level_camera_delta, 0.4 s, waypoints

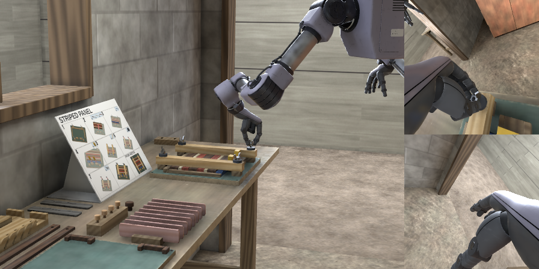R 774 360 2707, 0 100 0, -38 0 93, 96, tips 15 -12 123, 26 105 124, 5 106 125, -16 106 122, -40 102 103. L 192 501 2304, 0 100 0, -93 0 -38, 10, tips 15 -33 124, 21 -57 125, 5 -57 126, -12 -43 56, -28 -40 51. Base. Camera 597, 0 20 98, 100 -1 0

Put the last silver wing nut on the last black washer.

R500500500t500500500i500500500r500500500 L500502500500500500498t500501500i500500500m500500500r500500500l500500500 B500500500
